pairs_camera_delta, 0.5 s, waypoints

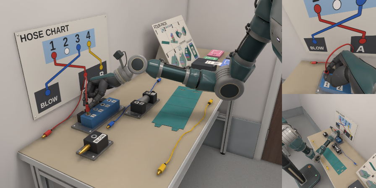R -184 33 870, -41 88 -24, -84 -27 47, 2, tips 15 35 124, 16 58 126, 7 46 63, -10 43 56, -22 42 50. Base. Camera 488, 0 -90 -43

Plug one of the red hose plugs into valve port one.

position x=+0 y=+5 z=+3 grip=-2 thumb thumb_x=+2 thumb_y=+20 thumb_z=-7 index index_x=+4 index_y=-22 index_z=-9 middle middle_x=+0 middle_y=+0 middle_z=+0 ring ring_x=+0 ring_y=+0 ring_z=+0 little little_x=+1 little_y=-1 little_z=+0 | base forward=+0 left=+0 turn_left=+0.0
